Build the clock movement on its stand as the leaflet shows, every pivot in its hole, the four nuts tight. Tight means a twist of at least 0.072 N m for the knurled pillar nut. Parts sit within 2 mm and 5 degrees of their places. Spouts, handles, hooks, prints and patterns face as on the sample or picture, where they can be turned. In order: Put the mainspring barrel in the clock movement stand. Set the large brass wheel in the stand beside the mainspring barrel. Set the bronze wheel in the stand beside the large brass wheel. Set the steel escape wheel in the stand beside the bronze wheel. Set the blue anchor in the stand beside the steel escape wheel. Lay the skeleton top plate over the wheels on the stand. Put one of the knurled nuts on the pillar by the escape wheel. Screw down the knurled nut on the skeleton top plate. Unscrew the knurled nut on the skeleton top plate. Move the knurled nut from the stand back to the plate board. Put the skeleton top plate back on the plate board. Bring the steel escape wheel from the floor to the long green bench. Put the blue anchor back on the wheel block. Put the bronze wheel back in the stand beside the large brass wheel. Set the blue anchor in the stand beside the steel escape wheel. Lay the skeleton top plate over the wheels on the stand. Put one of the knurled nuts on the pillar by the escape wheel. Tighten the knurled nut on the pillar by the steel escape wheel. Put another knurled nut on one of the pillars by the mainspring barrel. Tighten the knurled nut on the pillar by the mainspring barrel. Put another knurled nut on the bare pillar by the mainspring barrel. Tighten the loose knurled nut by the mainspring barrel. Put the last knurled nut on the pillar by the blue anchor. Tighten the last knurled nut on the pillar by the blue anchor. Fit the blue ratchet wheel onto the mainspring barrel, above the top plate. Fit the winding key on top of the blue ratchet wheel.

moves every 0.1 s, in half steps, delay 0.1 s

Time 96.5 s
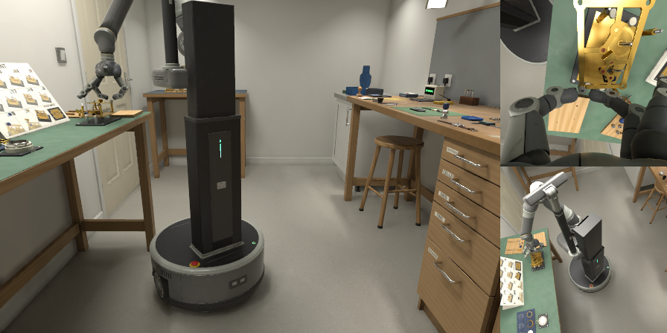C517 R335533642495600499403495477017t500479658i530624657m500519660r470625657e396384654

Rt500506500m500495500
hold
Rm500495500
Rt500504500m500495500
Rt500503500m500495500
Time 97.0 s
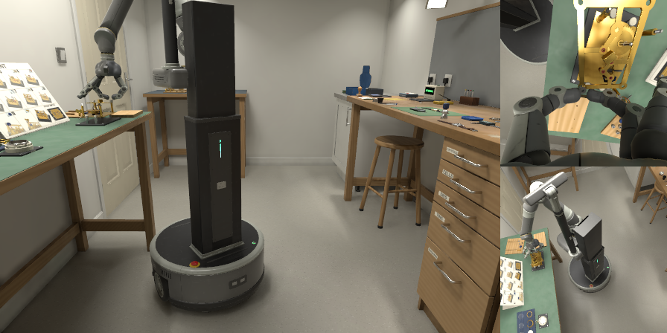C517 R335533642495600499403495477006t500484658i530624657m500514660r470625657e396384654

Rt500503500m500495500
Rt500504500m500495500
Rt500504500
Rt500500499m500499500
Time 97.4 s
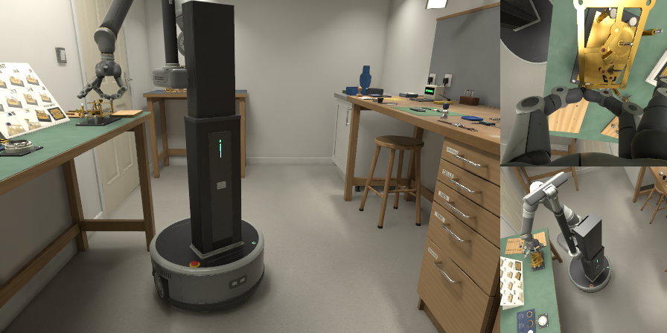C517 R335533642495600499403495477000t500487658i530624657m500508660r470625657e396384654

Rt500502498i500499501m500496498r500498502
Rt500505497i500495504m500492496r500493506
Rt500507496i500492506m500489493
Ri500493506m500490494r500492506
Ri500492506m500490494r500492506
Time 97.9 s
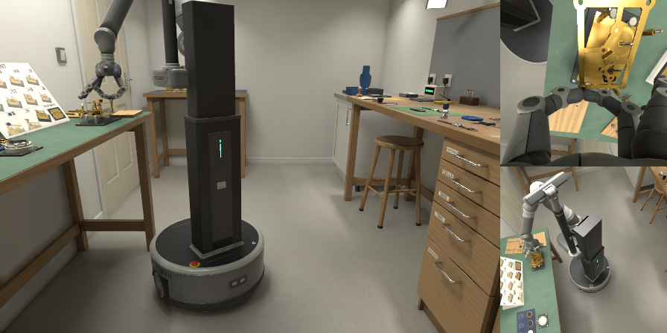C517 R335533642495600499403495477000t500489658i530618662m500507660r470619662e396384654

Ri500492506r500492506
Ri500492506r500492505
Ri500492505r500492505
Rr500492505
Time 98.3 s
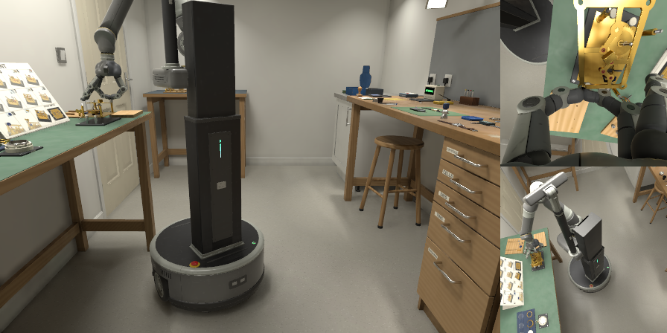C517 R335533642495600499403495477000t500489657i530610669m500507659r470608669e396384654

Ri500497502r500492505
Ri500496502r500493504
hold
Ri500497501
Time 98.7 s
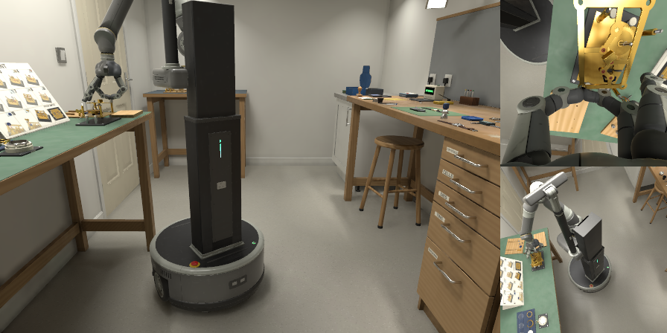C517 R335533642495600499403495477000t500489657i530603673m500507659r470600675e396384654

Ri500497501r500498501
Ri500496502
Ri500495502
R501500499501500496500t500504497i500500499m500493495r500503498
R501498499503500492500t500498499i500513492m500501498r500513492
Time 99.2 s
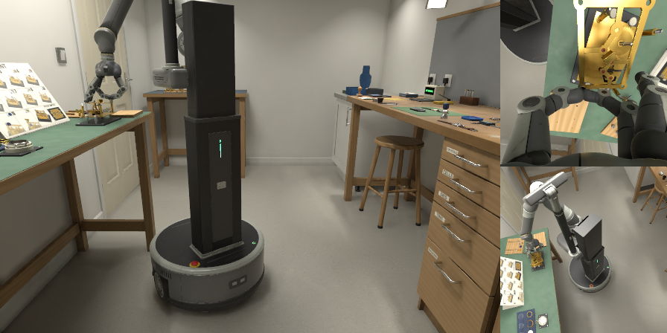C517 R336533641497600499403497477000t500489657i530597675m500507659r470598675e395384654

R499498499502520493500t500492500i500517490m500510500r500521487
R500500500500550497500t500490501i500522486m500512501r500522485
R501500501499568499500i500516488
R501500501500572500500i500510492r500507494
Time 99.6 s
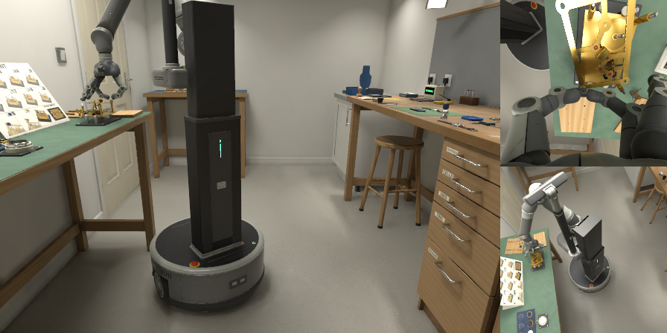C517 R336533641500600500400500509014t500480658i530622660m500517660r470622660e394384652

R500500503500572500500r500503497
R500502500500572500500i500505496
R500504500500554500500
R500508500500522500500i500502498r500503497
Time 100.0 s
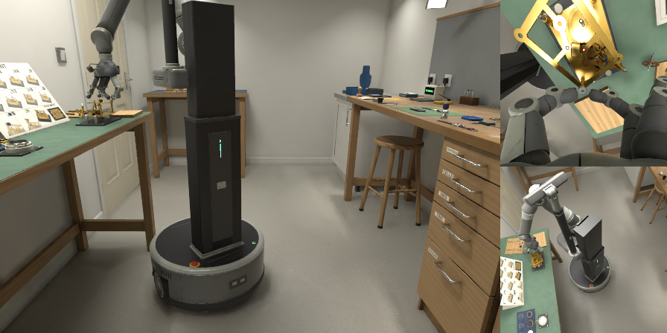C517 R336533642500600500417500556017t500478658i530624657m500519660r470621660e394384648

R500510500500504500500
R500508500r500505496
R496504493
R489502483r500502498
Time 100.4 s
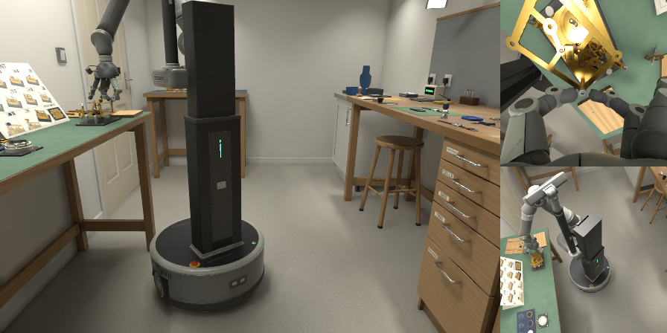C517 R335535641500600500418500558018t500478658i530624657m500519660r470624657e392385648

R485500484
R487500496
R501500524
R519500554
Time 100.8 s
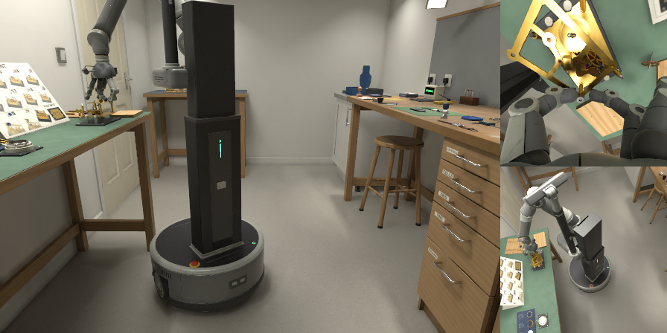C517 R333535641501600500418500558019t500477659i530624657m500519660r470625657e391386648

R529498544
R530500505t500504499
R513502459t500502499
R491500433
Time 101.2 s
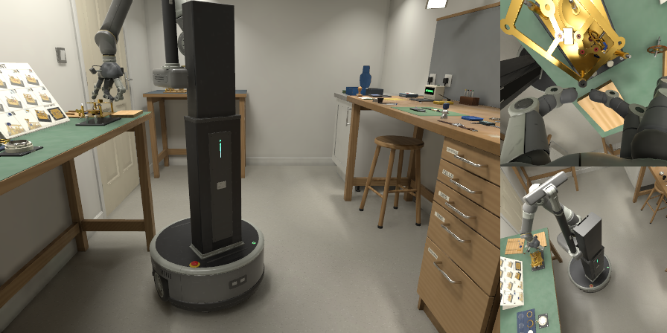C517 R338535642500600500418500558018t500478658i530624657m500520660r470625657e394384648

R475500457
R473502501
R485500542
R510500565
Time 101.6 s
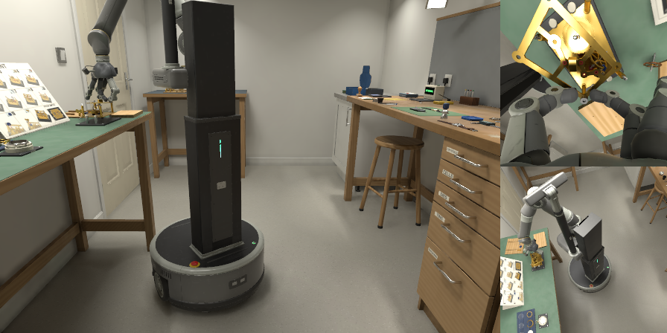C517 R333535641501600500418500558018t500478658i530624657m500520660r470625657e391386648

R526500544
R527500502
R513500459
R493500435
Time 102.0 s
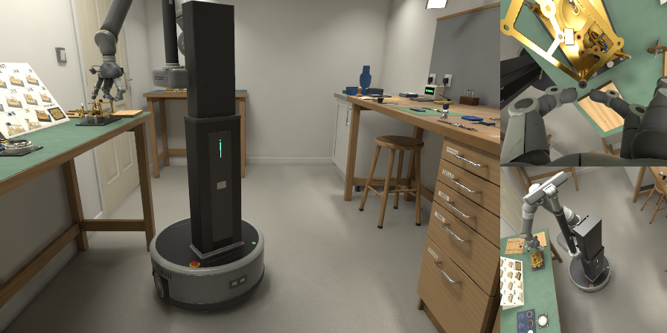C517 R338535642500600500418500558018t500478658i530624657m500520660r470625657e394384648

R475500457
R472502500
R484500541
R510500565
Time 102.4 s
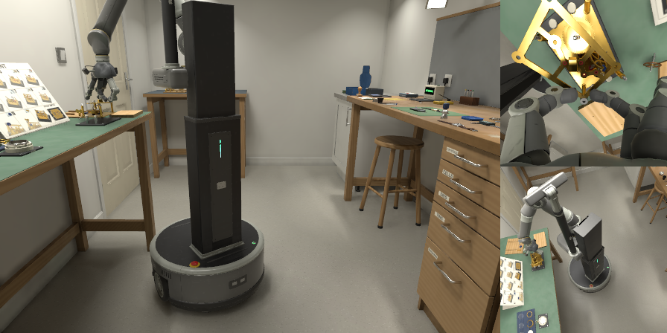C517 R333535641501600500418500558019t500477658i530624657m500520660r470625657e391386648

R526500544t500501500
R528502503
R515500461
R493498435
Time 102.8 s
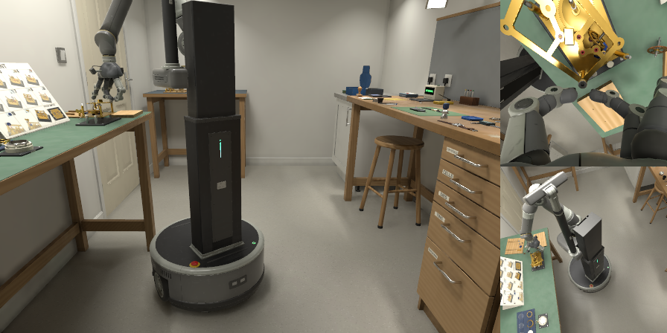C517 R338535642500600500418500558018t500478658i530624657m500520660r470625657e394384648

R475500457
R472504500
R484500541
R510500565
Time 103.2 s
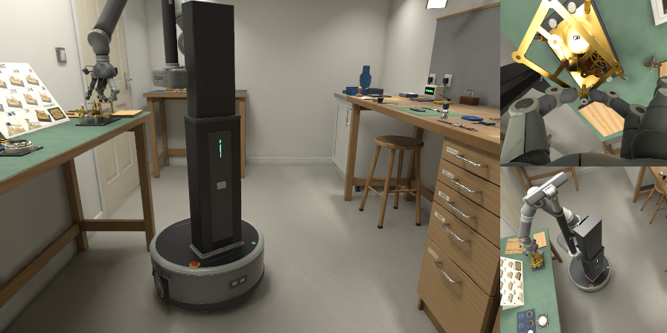C517 R333535641501600500418500557019t500478658i530624657m500520660r470625657e391386648

R526500544
R528500503
R513500459
R493500435
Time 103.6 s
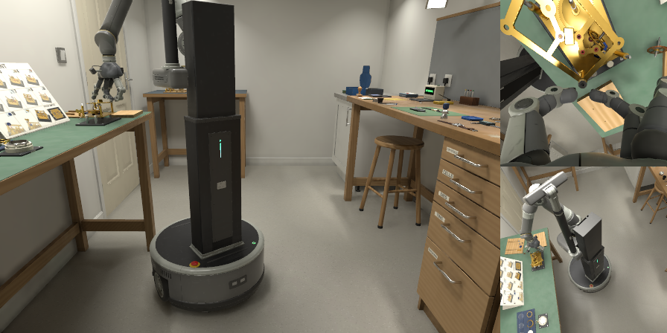C517 R338535642500600500418500558018t500478658i530624657m500520660r470625657e394384649

R475500457
R472502500
R484500541
R510500565
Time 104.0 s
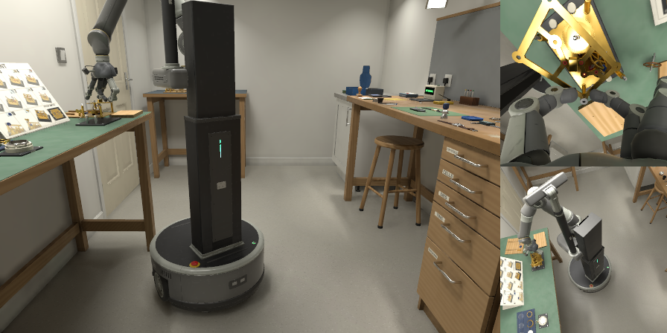C517 R333535641501600500418500557018t500478658i530624657m500520660r470625657e391386648

R526500544
R528502503
R515500461
R493498435
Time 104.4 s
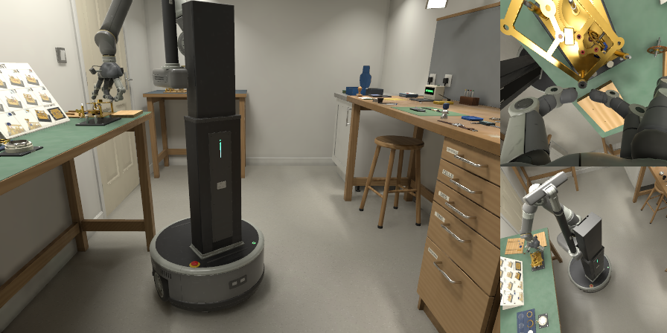C517 R338535642500600500418500558018t500478658i530624657m500520660r470625657e394384649

R477500453
R478504491
R487500524
R507500533
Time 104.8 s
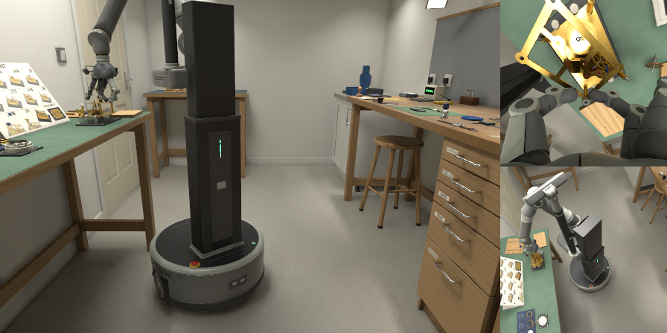C517 R334535639500600500418500558018t500478658i530624657m500520660r470625657e391386647

R514500523
hold
hold
hold
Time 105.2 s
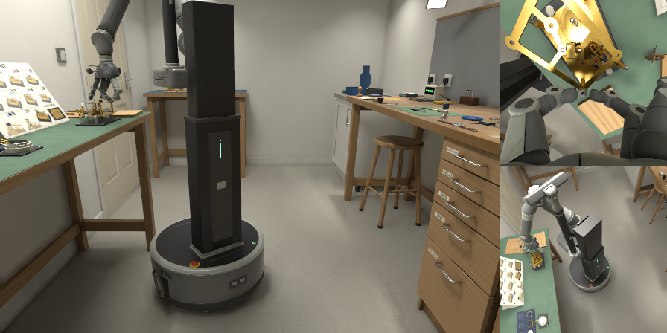C517 R336535642500600500418500558018t500478658i530624657m500520660r470625657e392385648

hold
R501496501
R501494501
hold
hold
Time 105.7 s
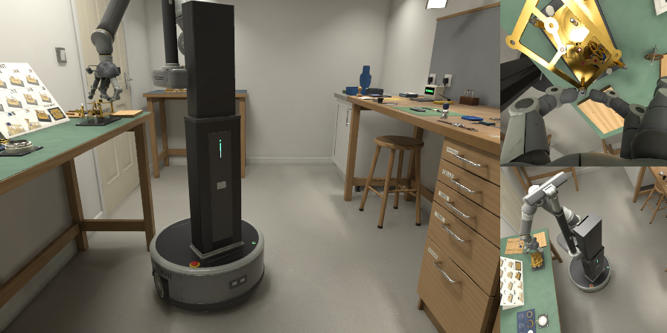C517 R336534642500600500418500557018t500478658i530624657m500520660r470625657e393385648

hold
Rt500505500m500495500
hold
Rm500495500
Rt500501500m500495500
